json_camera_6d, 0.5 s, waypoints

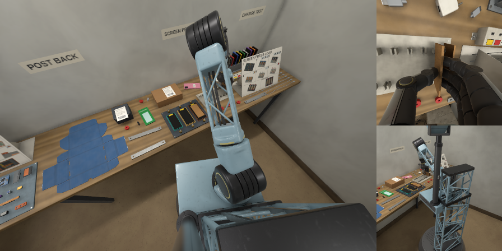R 316 -339 1074, 31 34 89, 82 -57 -6, 0, tips 0 -13 175, 30 11 178, 0 10 178, -30 10 178. Base. Camera 805, 0 -53 -85
{"arm": {"position": [0.316, -0.339, 1.074], "rotation": [-0.485, -0.745, 0.458, 0.817, -0.572, -0.064], "gripper": 0.000, "thumb": [0.000, -0.013, 0.175], "index": [0.030, 0.011, 0.178], "middle": [0.000, 0.010, 0.178], "ring": [-0.030, 0.010, 0.178]}, "base": [0.000, 0.000, 0.000]}

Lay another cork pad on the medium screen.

{"arm": {"position": [0.267, -0.320, 1.025], "rotation": [-0.485, -0.746, 0.457, 0.812, -0.577, -0.081], "gripper": 0.000, "thumb": [0.000, -0.002, 0.170], "index": [0.030, 0.003, 0.175], "middle": [0.000, 0.003, 0.175], "ring": [-0.030, 0.003, 0.175]}, "base": [0.000, 0.000, 0.000]}
